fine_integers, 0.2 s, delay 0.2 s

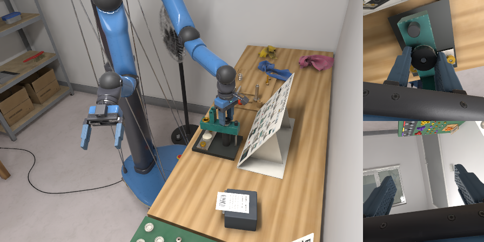R 279 -656 1168, 31 -85 -42, 94 34 0, 94. L 519 -161 945, 0 0 -100, -45 -89 0, 39. Base. Camera 802 -1102 1717, -37 70 -61, 91 40 -10
27924,-65580,116795,12027,17148,-7636,9400,51895,-16116,94473,30542,-7259,47,3866,0,0,0

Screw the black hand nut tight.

27936,-65591,116783,12028,17153,-7638,9400,51911,-16125,94441,30531,-7310,43,5366,2,-2,0
